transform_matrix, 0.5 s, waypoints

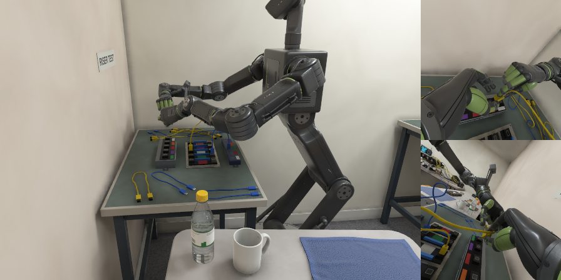R 544 -129 185, -12 60 -79, 7 80 59, 0, tips 15 36 124, 16 58 126, 7 45 63, -10 42 56, -22 42 51. L 543 -89 191, -4 -83 -55, -100 1 4, 28, tips 15 -25 124, 24 -68 125, 7 -68 125, -10 -40 65, -21 -39 59. Base. Camera 500 1186 553, -10 -93 -35, -99 11 -1
right matrix: -0.990 0.074 -0.117 0.544 -0.011 0.801 0.598 -0.129 0.138 0.594 -0.793 0.185; gripper: 0.000; thumb: 0.015 0.036 0.124; index: 0.016 0.058 0.126; middle: 0.007 0.045 0.063; ring: -0.010 0.042 0.056; little: -0.022 0.042 0.051
left matrix: 0.028 -0.999 -0.036 0.543 -0.551 0.014 -0.835 -0.089 0.834 0.043 -0.550 0.191; gripper: 0.028; thumb: 0.015 -0.025 0.124; index: 0.024 -0.068 0.125; middle: 0.007 -0.068 0.125; ring: -0.010 -0.040 0.065; little: -0.021 -0.039 0.059
base: 0.000 0.000 0.000

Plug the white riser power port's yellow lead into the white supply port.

right matrix: -0.993 0.049 -0.108 0.557 0.004 0.925 0.381 -0.163 0.119 0.378 -0.918 0.184; thumb: 0.016 0.047 0.120; index: 0.018 0.045 0.121; little: -0.022 0.042 0.050
left matrix: 0.028 -0.999 -0.037 0.544 -0.551 0.015 -0.835 -0.072 0.834 0.043 -0.550 0.202; thumb: 0.015 -0.026 0.124; middle: 0.007 -0.069 0.125; ring: -0.010 -0.040 0.066
